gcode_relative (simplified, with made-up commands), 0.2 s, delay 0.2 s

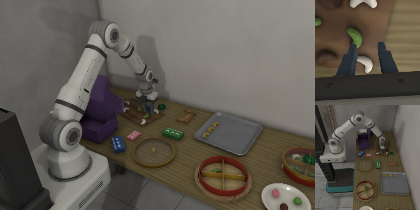R 631 1 61, 9 0 -100, 1 -100 0, 32. Base. Camera -420 -696 835, 74 45 -51, 50 -87 -4

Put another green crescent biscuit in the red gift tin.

G91 G1 X0.3 Y1.4 Z-0.1 A0.0 B0.2 C0.2 S32.5
